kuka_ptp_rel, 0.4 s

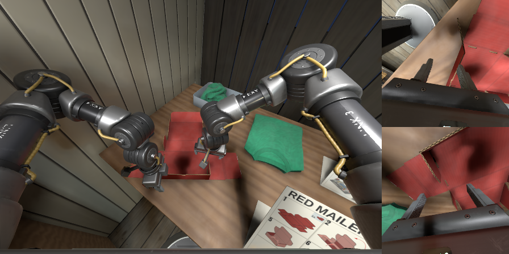R joints 99 5 -122 112 -62 -17 26, 477 -80 98, 26 -1 -97, 20 98 4, 100. L joints 91 20 -110 133 -67 -15 109, 351 114 105, 0 -14 -99, 100 -1 1, 59. Torso joints 850. Base. Head 0 48. Camera 128 0 665, 67 0 -74, 0 -100 0

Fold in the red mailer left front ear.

R: PTP_REL {A1 -7.28, A2 -1.56, A3 -4.57, A4 -8.60, A5 4.58, A6 -6.21, A7 -16.40}
L: PTP_REL {A1 -9.63, A2 4.26, A3 -4.88, A4 -1.25, A5 2.46, A6 -11.33, A7 -7.48}
SET_torso({t1 -1.7})
